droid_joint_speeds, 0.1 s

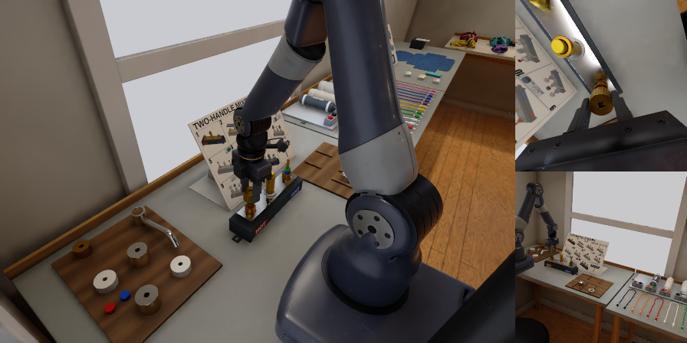R joints 13 35 111 0 34 -88, 397 -77 137, 0 0 -100, -96 27 0, 39. Torso joints 584. Base. Camera 56 388 655, 45 -65 -61, -81 -59 3

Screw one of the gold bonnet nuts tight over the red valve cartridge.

[-0.01, 0.04, -0.01, 0.00, -0.03, 0.01, 0.74, 0.000, 0.000, 0.000, 0.00]
